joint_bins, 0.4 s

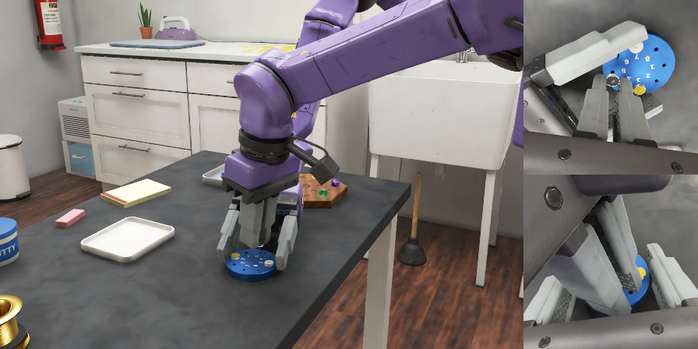R joints 117 26 19 99 101 -42 28, 583 -91 23, 47 79 -39, 86 -51 0, 69. L joints 110 -17 42 51 -16 -68 5, 572 -115 38, 8 -15 -99, 87 50 0, 12. Torso joints 683. Camera 725 498 348, -24 -91 -33, -96 26 -1

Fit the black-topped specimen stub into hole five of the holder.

128 128 128 128 128 128 128 172 126 129 131 127 123 127 130 21 128
